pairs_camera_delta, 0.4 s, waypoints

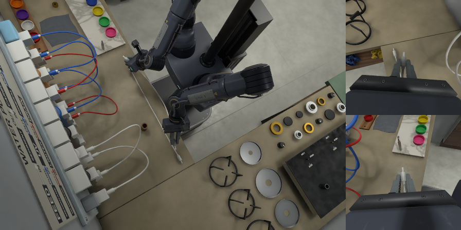R -215 -267 1212, -62 -20 76, 64 -69 34, 14. L 8 119 1127, -7 81 58, -96 10 -25, 14. Base. Camera 2087, 18 -27 -94

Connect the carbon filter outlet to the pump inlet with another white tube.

R: position x=+11 y=+102 z=-100 rotation rx=+3.5 ry=-7.5 rz=-24.0 grip=-14 | L: position x=-51 y=+18 z=-124 rotation rx=-4.1 ry=+4.1 rz=+24.9 grip=-14 | base forward=+0 left=+0 turn_left=+0.0
